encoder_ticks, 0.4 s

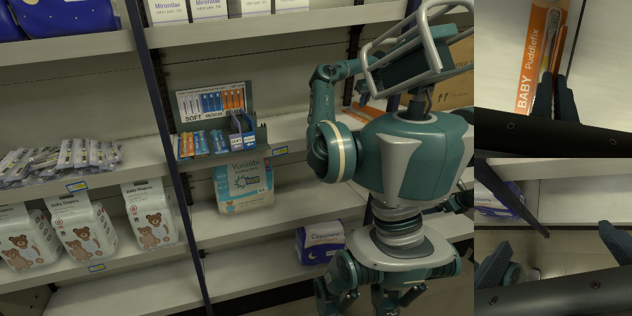R joints -55 17 27 122 63 -45 131, 223 -356 791, 60 23 -77, 35 -94 0, 110. L joints 122 -11 -102 59 -72 87 76, 501 -115 1203, 31 4 -95, 13 -99 0, 5. Torso joints 451. Base. Camera -589 492 1595, 88 -1 -48, -6 -99 -9
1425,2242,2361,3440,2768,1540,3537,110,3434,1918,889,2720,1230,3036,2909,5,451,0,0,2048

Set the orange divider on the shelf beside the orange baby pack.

1425,2243,2361,3440,2768,1540,3537,110,3432,1915,889,2716,1230,3035,2907,0,451,0,0,2048
